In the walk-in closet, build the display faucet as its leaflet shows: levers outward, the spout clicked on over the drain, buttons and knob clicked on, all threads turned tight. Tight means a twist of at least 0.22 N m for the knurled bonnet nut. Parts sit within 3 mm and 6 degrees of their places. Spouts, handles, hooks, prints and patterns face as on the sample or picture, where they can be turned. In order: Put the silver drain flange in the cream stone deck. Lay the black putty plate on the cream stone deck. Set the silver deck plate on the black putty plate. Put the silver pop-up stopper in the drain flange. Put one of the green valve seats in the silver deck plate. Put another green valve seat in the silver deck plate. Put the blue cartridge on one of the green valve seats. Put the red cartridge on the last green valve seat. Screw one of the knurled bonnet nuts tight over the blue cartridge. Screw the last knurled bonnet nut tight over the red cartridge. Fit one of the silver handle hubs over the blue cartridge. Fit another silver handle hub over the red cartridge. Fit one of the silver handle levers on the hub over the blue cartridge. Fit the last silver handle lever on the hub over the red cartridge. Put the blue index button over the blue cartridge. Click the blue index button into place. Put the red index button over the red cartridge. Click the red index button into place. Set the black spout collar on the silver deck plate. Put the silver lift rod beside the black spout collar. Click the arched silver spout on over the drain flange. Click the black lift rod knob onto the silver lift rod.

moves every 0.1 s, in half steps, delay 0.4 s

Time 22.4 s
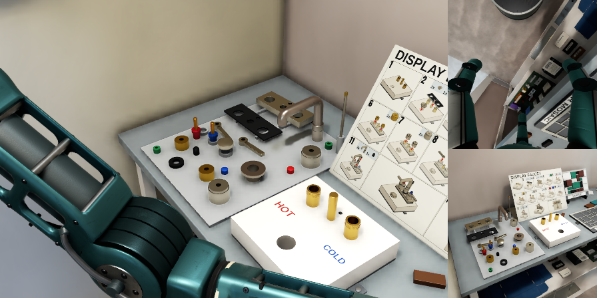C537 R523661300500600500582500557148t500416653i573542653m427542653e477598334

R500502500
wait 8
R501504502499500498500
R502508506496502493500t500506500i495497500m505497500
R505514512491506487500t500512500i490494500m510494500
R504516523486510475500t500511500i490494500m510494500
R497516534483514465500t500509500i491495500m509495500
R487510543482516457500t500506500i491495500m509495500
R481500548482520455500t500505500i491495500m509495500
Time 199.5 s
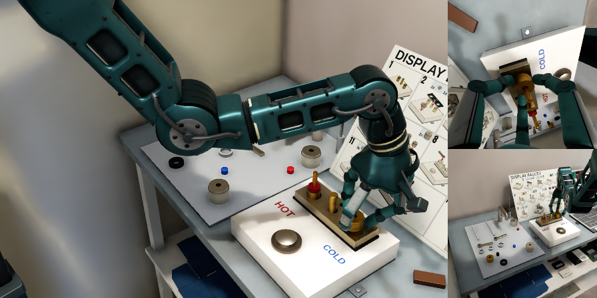C537 R553653402475597504405474520034t500474652i525514653m482511654e485599398

R492502495498628501500m516491491
R493502497498628501500
R492502498499620503500t500509497i485491494m511493494
R491502501501576504500t500503499i494497498m504498498
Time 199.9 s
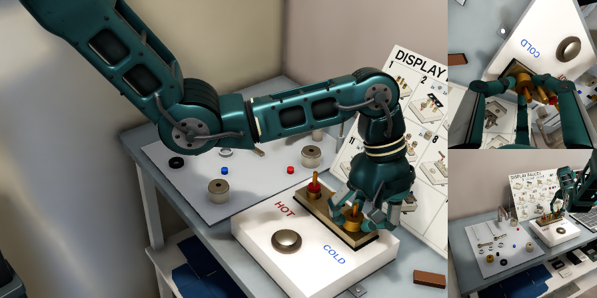C537 R553653402485597521443474578028t500478651i523513652m484509652e486599398

R494502502501520504500t500499500i501500500m499500500
R501498504501456502500i502501500
R505496504500408500500t500498500i502501500m500500499
R505496504500382500500
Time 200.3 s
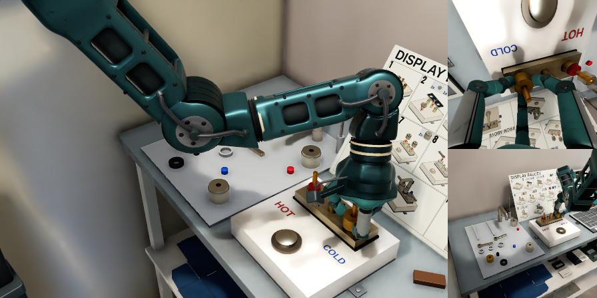C537 R553653401507597525522474594029t500477651i523513653m484509652e487598399

R504498502500376500500
R504500502500376500500i499500500
R504504502500378500500t500500501i497498499m502499500
R505508504499378498500t500502501i495497499m503498500
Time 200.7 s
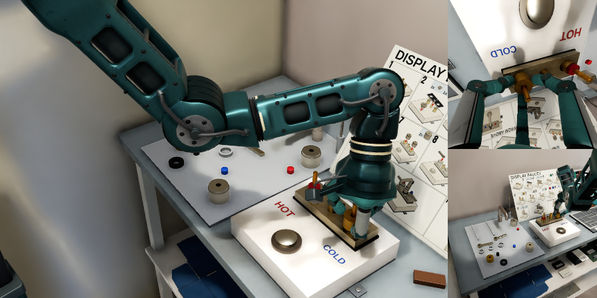C537 R552652401501597526506474597033t500475651i525514653m482511653e487598398

R502512503501386497500i495497500m499500500
R503508501501422497500t500504501i499499500
R502506499502472499500t500504500
R501504497500540500500t500505500
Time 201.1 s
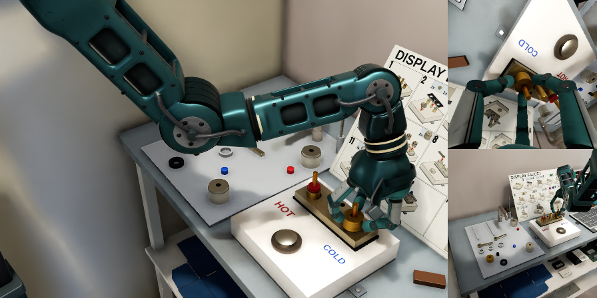C537 R553652402480596517430474567033t500474651i524514653m481511652e486598398

R499504496500592500500t500501499i496498498m502499499
R498502497500620500500t500506497i489494495m509495496
R496502498500626500500t500511495i483490493m516491493
R494500499500626500500t500515494i480488491m518490491
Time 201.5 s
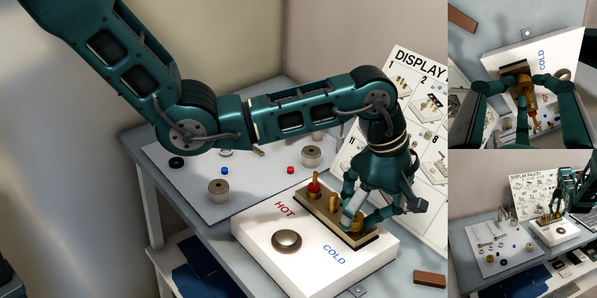C537 R553653402475597505405475520033t500478653i524514653m480512653e485599398

R494502499500626500500
R494502502501628502500
R494502506501620502500t500513494
R493502507501578504500i479488490m514492493
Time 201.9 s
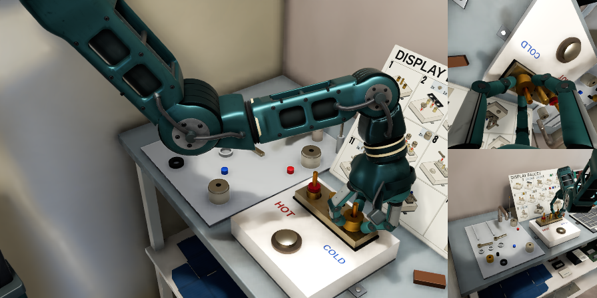C537 R553653401485597521443474578030t500479652i523514653m482511652e486599398

R498502508499532503500
R498502508501508502500
hold
hold
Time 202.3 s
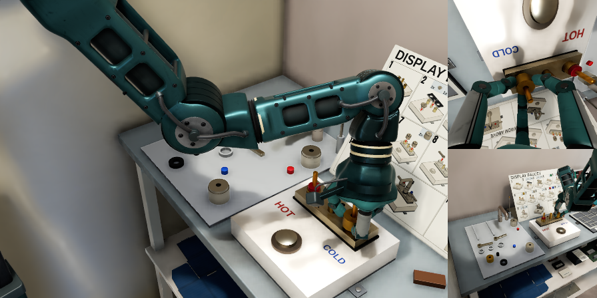C537 R552653400506597525523474594028t500480652i524514653m483510652e487598398

R499502503500500500500
Rm515493492
R499502503i479487489m515493492
Rm515493492
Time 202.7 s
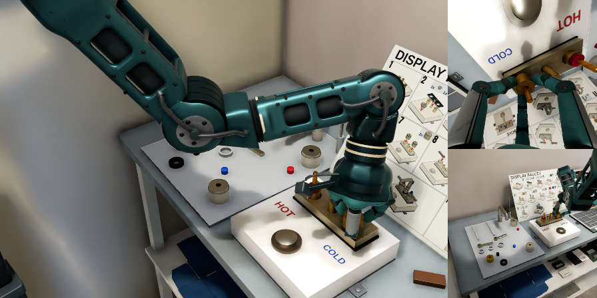C537 R552653400509597523535475590028t500480652i524514653m483510652e487598398

R500502500500500500500i479487489m515493492
Ri479487489m515493492
Ri479487489m515494492
Ri479487489m515494492
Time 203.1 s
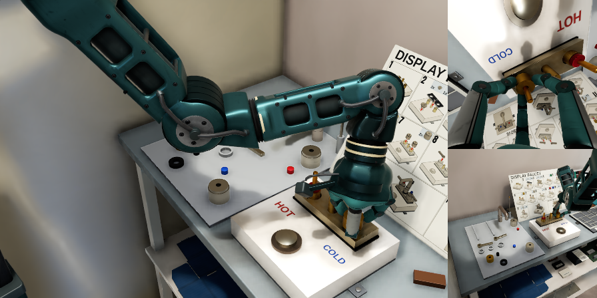C537 R552653400509597523535475590028t500480652i524514653m483510652e487598398

Rt500512495i480487490m514494493
R499502503t500506498i490494496m507497497
R500502507501498502500t500499500i499500500m500500501
R501500509502468503500i501500500m499500500
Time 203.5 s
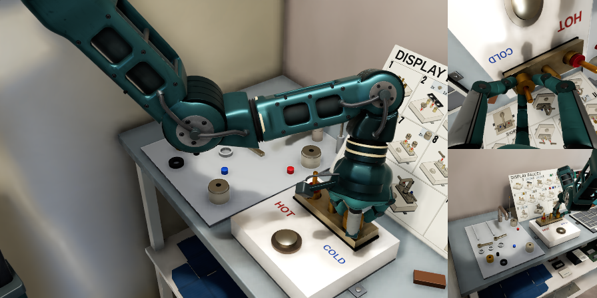C537 R552653400509597523534475591028t500480652i524514653m483510652e487598398

R503496508503424501500t500499500i501501500m499501500
R503494505501390502500t500499499i502501499m498501499
R505496504500380500500t500499499i503502500m498501499
R505500504500376500500t500499499i501501500m498501499
R505502504501378497500t500499500i498499499m499501500
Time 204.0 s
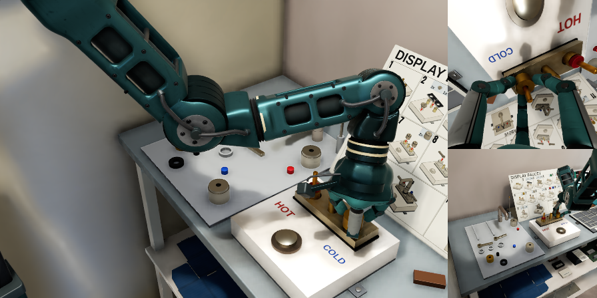C537 R552653400507597524527475593032t500478652i525515654m482510653e488597398

R504506502501378497500i494496499m502499501
R502510503499378498500t500499500
R501510502499406498500i499500500m503498501
R503506501499450498500i499499500m501500500
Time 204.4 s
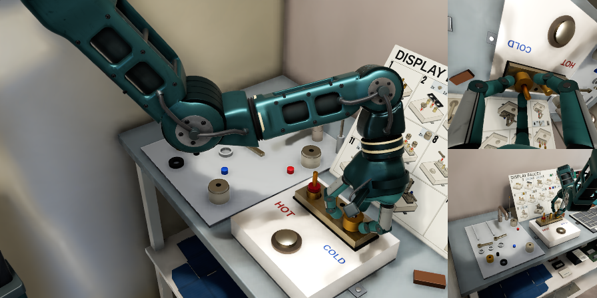C537 R552652401486597522453474584037t500475652i527516653m480512652e487598399

R501504497500514500500t500504499i493496497m505497497
R499504496501574502500t500509497i487492494m512493494
R498504494502614499500t500513495i481489491m518490490
R499502496499626498500t500511495
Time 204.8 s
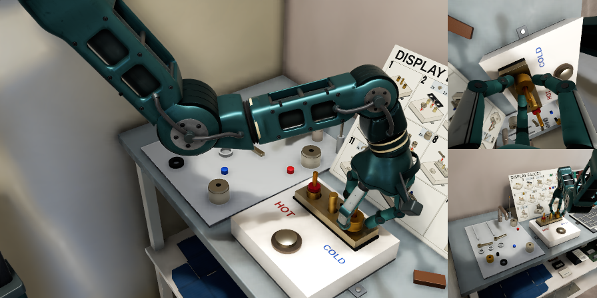C537 R553653402475597506407474525035t500474652i524514653m480511653e485599398

R498502497500628500500t500510496m518490490
R497502499501628502500
R496502501498628501500m517491491
R494502502498628501500
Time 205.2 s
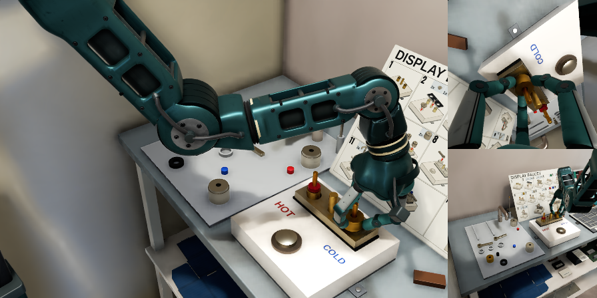C537 R552653401479597515422474557030t500478651i522513652m481511652e485599398

R491502501499598503500i481489491m514492493
R496502501499550503500
R497504502m513493493
R498504504501504502500
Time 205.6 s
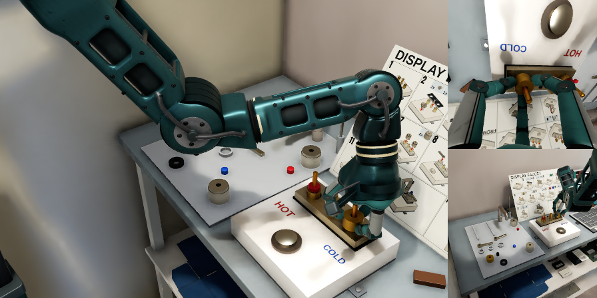C537 R553653401499597526494474596029t500478651i523514652m484509651e487598398

hold
hold
Ri483489491m513493493
R496506505499498503500t500505498i492495496m506497497
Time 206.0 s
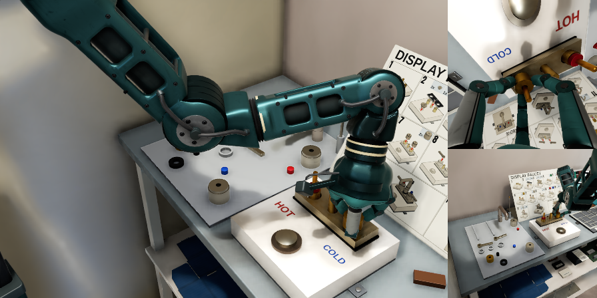C537 R552653401509597524535475590028t500478651i523513652m483510651e487598398

R493506504498488501500t500499500i501500500m500500501
R494502506498448501500m499500500
R496498505498408501500t500498500i501501500m499501500
R501498504499384503500i501501500
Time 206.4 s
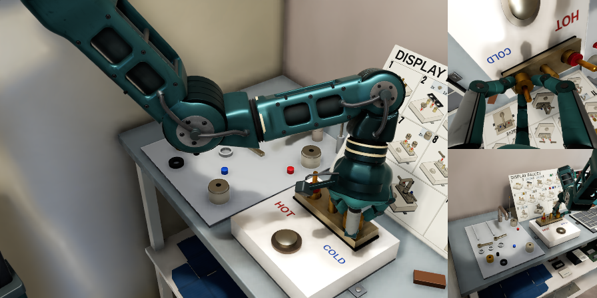C537 R552653401509597524535474590029t500478651i523513652m483510651e487598398

R502500503498378501500i501500500
R504502502499376498500i499500500m502499499
R504504502499376498500t500498501i497498500m499500500
R504508502500378500500i496497500
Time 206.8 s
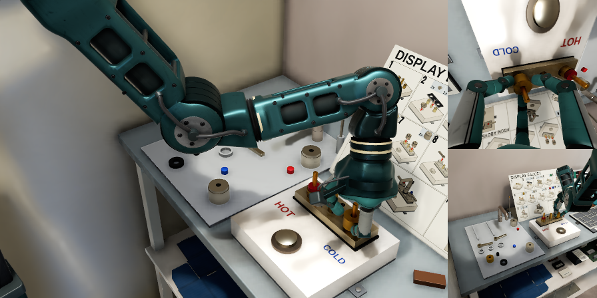C537 R552652401498597525495475597035t500475652i524514652m480512653e486598399

R502512503500386500500i496497500
R501510502501424497500i498499500
R500504500501472497500t500505498i493496497m506496498
R501502497502538499500t500511496i487492493m513492494
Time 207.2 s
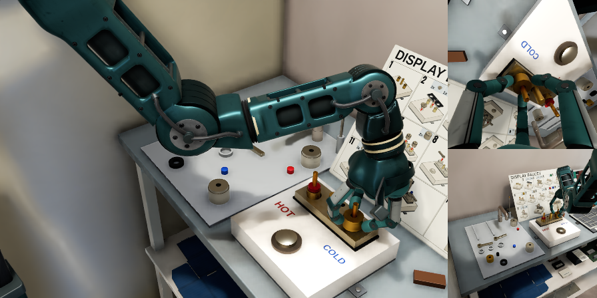C537 R552652402479597514423475559035t500473652i523513653m480512652e485599399

R501502497500592500500t500514494i482490490m518490491
R499502496500620500500t500512495i485491492m515491492
R498502497500628500500t500511496i484491492m517490491
R496500498500628500500
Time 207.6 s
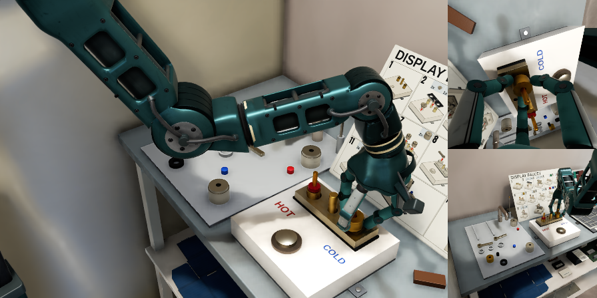C537 R551653402476597505406475523032t500474652i521512653m480511652e483600398

R493502497499628503500
R494502499499628503500
R493502497499620503500
R496502498500578500500t500513495i486492493
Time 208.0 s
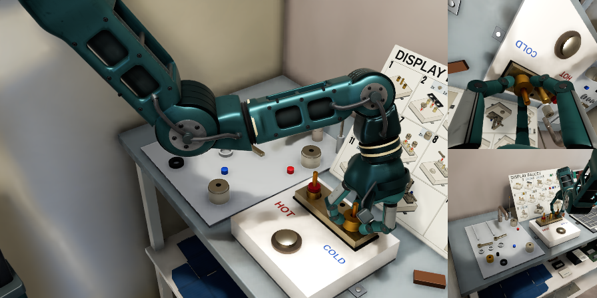C537 R552654401488597521452475584029t500476651i520511651m481511652e484600399

R499502498500534500500
Rt500511496i489494495
hold
R507502496t500507497i493497496m516490492
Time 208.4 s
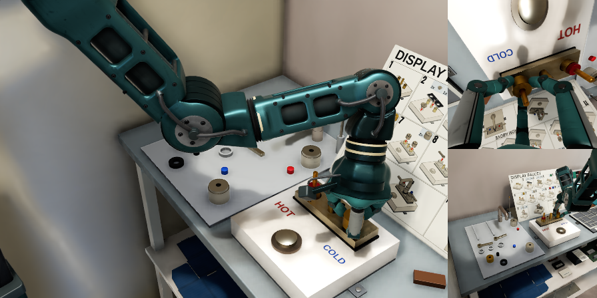C537 R551654402507597523530476592029t500475651i518510651m479512653e486598399

R510500493500502500500t500502499i497499499m506497498
R514498488501494497500t500499500i500500499m499500500
R515494490501462497500i500500499m499501500
R513492494501428497500t500498500i499499499m498501500
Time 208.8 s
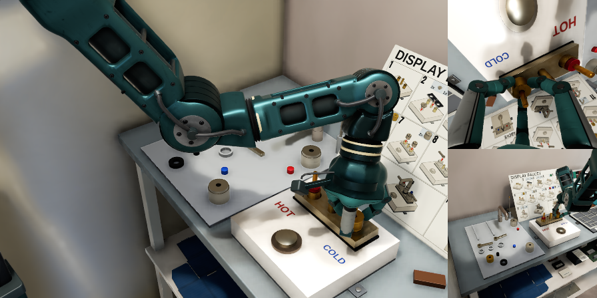C537 R550654402508597523535476591029t500477651i516509651m477513653e486598399

R511494498500408500500
R509498499500404500500t500500501i501500500m505497499
R507506500499402498500t500502501m506496499
R507510500501406497500
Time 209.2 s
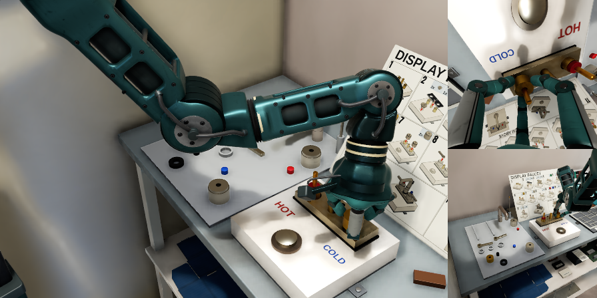C537 R551653400504597525519475595034t500476651i522513652m477513653e487598398

R503510501499436498500t500504501m501499500
R502506499499476498500t500504501
R497506499500522500500t500505500i499499500
R497504499500556500500t500506500
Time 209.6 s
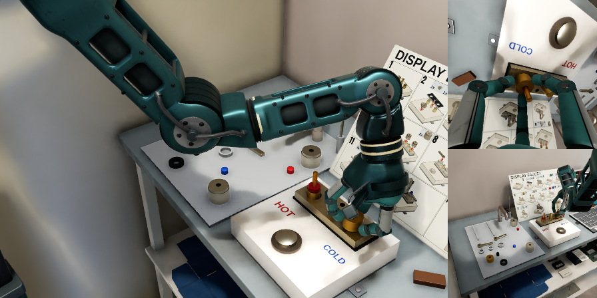C537 R553652400488597522455475586034t500476652i524514653m479512653e486598398

R497502499500572500500t500505498i494497498m508496497
R497502499500576500500t500514493i481489491m520488489
R496504501500576500500t500522487i470483482m529483481
R497502502500570500500t500524486i467481479m532482478
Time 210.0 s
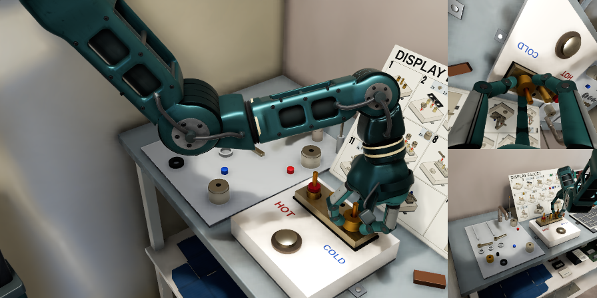C537 R553653400486597521449475582032t500480653i525514653m478513653e486599398

R498500504500548500500i466481479
Ri468482480
Rt500521488i468482480m533482478
Rm534482477
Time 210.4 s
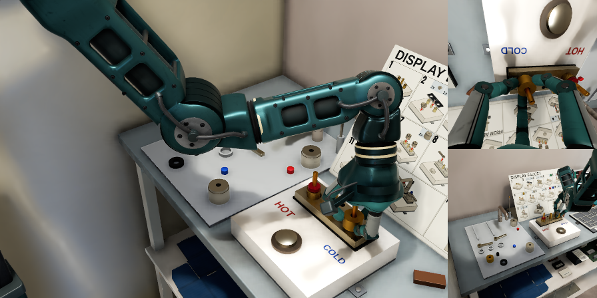C537 R552653400499597525496475597027t500484651i524514652m481511652e486598398

R504500507503504501500
R504500507502518499500
R504502507502532499500i468483480m534482477
R503500508502542499500i468483480m534482476
R505500511502540499500t500517490i467483480m534482476
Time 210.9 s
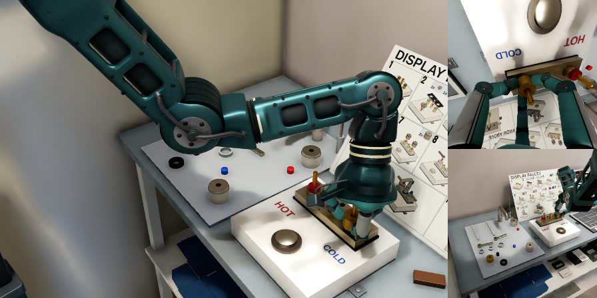C537 R552653399502597524510476597027t500485651i523513652m480512653e486598398

R508500512500526500500i467483480m534483477
Rt500515491i467483480m535483476
Ri466483480m534484477
Rt500517491i466484480m534484477
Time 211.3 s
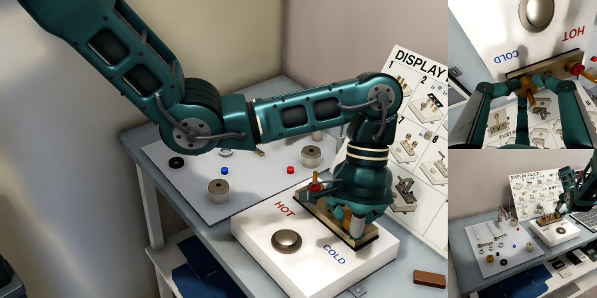C537 R551653399506597524526475593025t500488650i523514652m480512653e486598398

R501504502500500500500i466484480m534484477
Ri466484480m534485477
Rt500516491i466484479m535485476
Ri465484479m535485476
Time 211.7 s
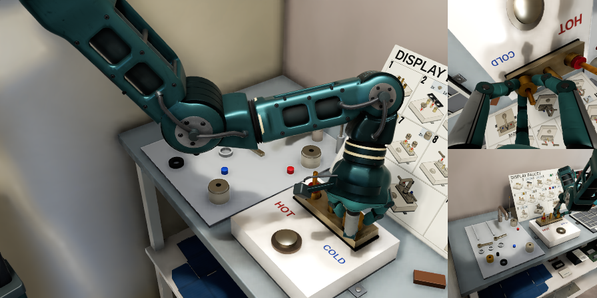C537 R551653399509597522536476590025t500487650i524514652m481511653e487598398

R500502500500500500500i465484479m535485476
Ri465485479m535486476
Ri465485479m536486476
Rt500515492i465485479m536486476
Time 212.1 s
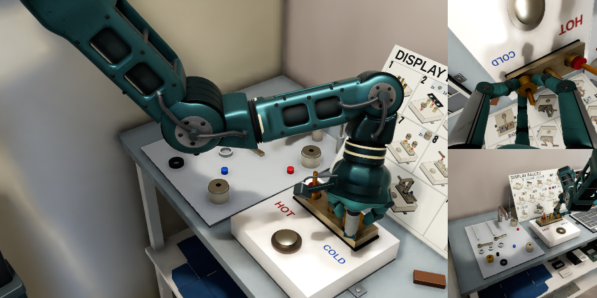C537 R551653399508597522535477591025t500487650i524514652m481511653e487598398

Ri467484481m534485477
R502502503502504499500t500507497i482493493m518493492
R505500508504506499500t500499500i499500500m501500500
R507500510i501500500m499500500
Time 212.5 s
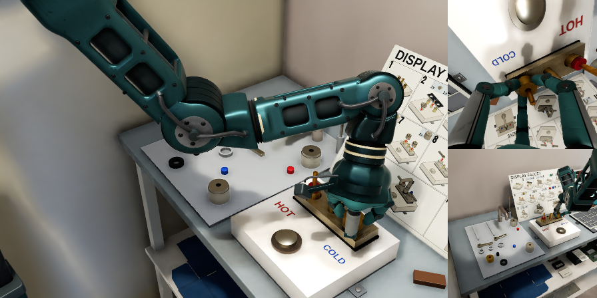C537 R551653399508597522534477591025t500487650i524514652m481511653e487598398

Rt500499500i501500500m499501500
Rt500500499i501500499m498501499
Rt500499499i501501499m497502499
R503502508t500490500i504502499m495503499
Rt500488501i504502500m496502500
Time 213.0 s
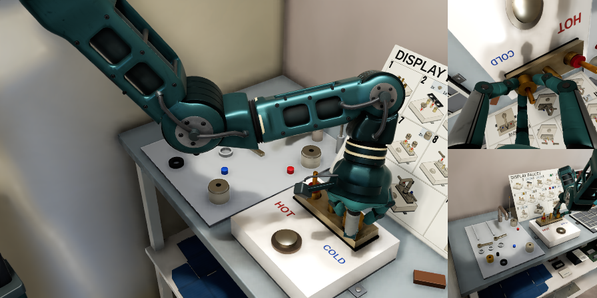C537 R552653399509597523536475590029t500484651i526515653m480512653e487598398

Rt500488502i505503501
R501504502t500496501i506504501
R501502502500498500500i507504501
R501498504500492500500i507504501
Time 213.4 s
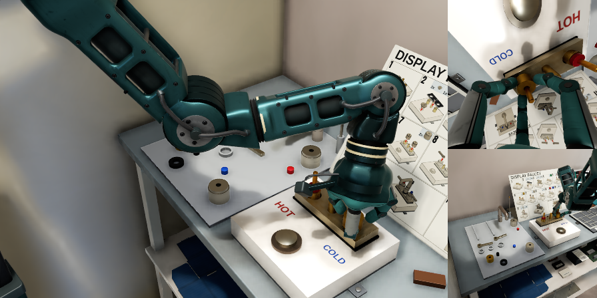C537 R552653400509597523537475590035t500480651i527515652m477513652e488597398

R501494504499488498500t500501500
R499492503499486498500i505503501
R501496502500488500500
R501498502500494500500i502501501
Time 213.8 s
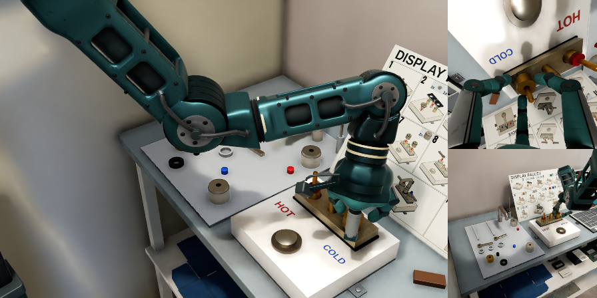C537 R552653400509597523536475590044t500470652i528516652m475514652e488597398

hold
R500502500i499500500
Rt500498500i501500500m498501500
R499490503499498496500i495497499
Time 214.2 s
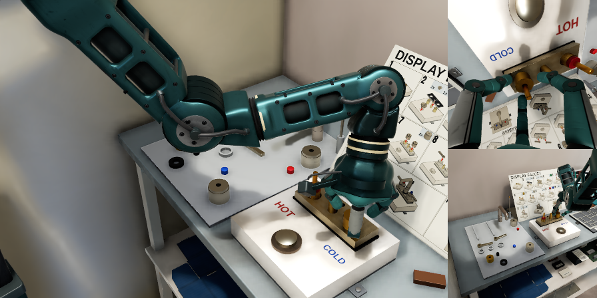C537 R552651400507597524528475593048t500471652i534519653m475514652e487598398

R497468507498496489500
R487448520497490478500i495497499
R474442541496484469500t500501500i499499500m501499500
R461448564496478464500t500505499i495497498m506497498
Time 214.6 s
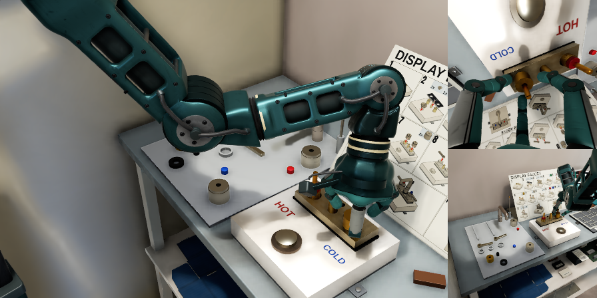C537 R552651400507597524528475593049t500470652i534520653m474515652e487598398

R453460581494474468500t500499500i498499500m499500500
R446474590495470477500
R443484592494466487500t500497501
R442494590493464493500
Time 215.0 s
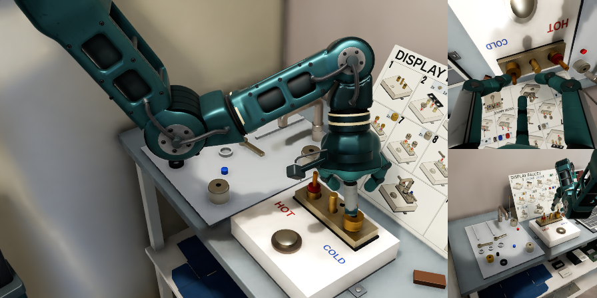C537 R549640406522595523515473595046t500470652i529517652m474515652e479602400

R439498590491462494500
R435502588492460495500
R431504585491460497500
R430504584491460497500
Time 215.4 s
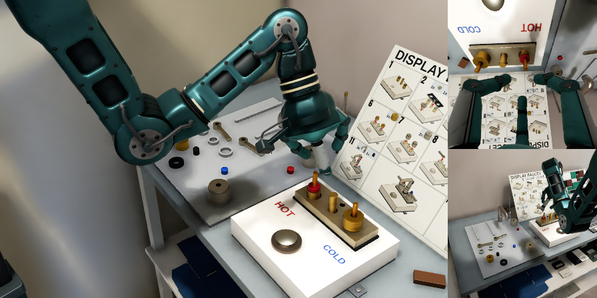C537 R538635424530592524491477597046t500469652i527516652m473515652e466608404

R429506582489458498500
R427508579490458499500
R425512575489458502500
R422514575489458502500
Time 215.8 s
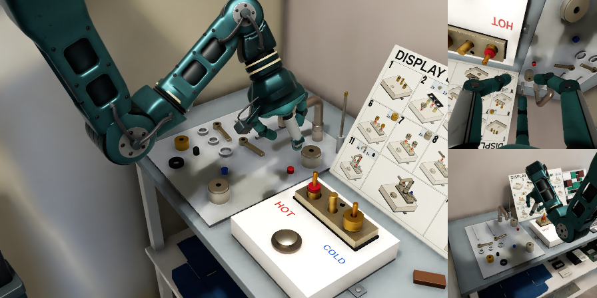C537 R525635442527593526464485592046t500468653i527516652m473516652e457609407

R421516573487458502500
R419518570487458502500
R418522568488458503500
R417528564488460503500
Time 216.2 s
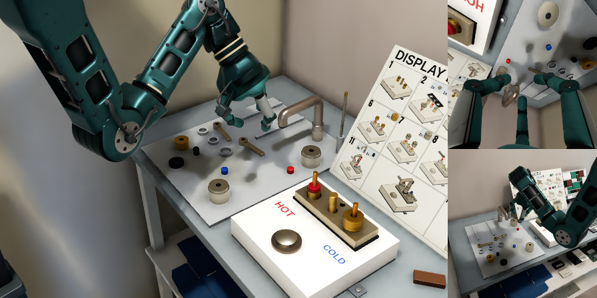C537 R510636458519595525438492578046t500469653i527516652m473516652e452610410

R418534561486460504500
R420544557484460505500
R422556553483462506500
R433570544483464506500
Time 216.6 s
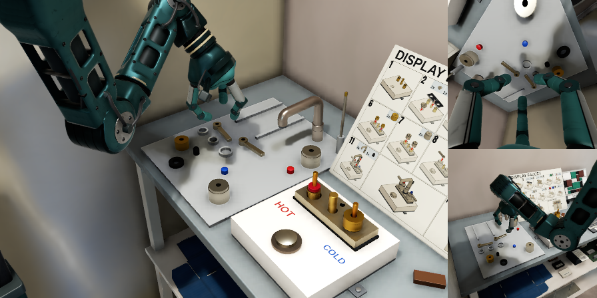C537 R493640472512597520418498557046t500469653i527516652m473516652e448610413

R447580532483468506500
R467578519484474505500
R485564510489482505500
R495540503495490503500
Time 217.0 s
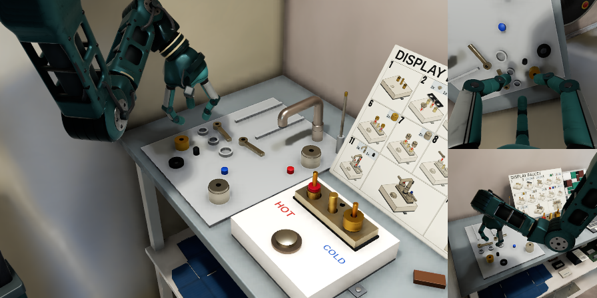C537 R476649483505599510406501533046t500469653i527516652m473516652e445608419

R501518502
hold
hold
hold
